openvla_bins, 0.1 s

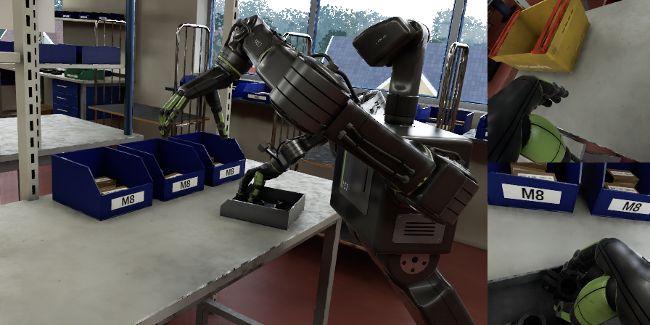R 8 113 1532, -42 91 1, -52 -25 82, 23, tips 15 27 124, 24 64 125, 6 66 125, -10 43 56, -22 42 51. L -99 -61 944, -8 97 25, 99 4 17, 96, tips 15 12 123, 21 -106 124, 4 -106 125, -13 -107 122, -28 -104 102. Camera 528, 8 -97 -25

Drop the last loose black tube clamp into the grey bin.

128 131 128 128 128 128 21 128 128 128 128 128 128 128 128 128 128 128 128 128 128 128 128 128 128 128 128 128 255 128 128 128 128 128 128 128 128 128 128 128 128 128 128 128
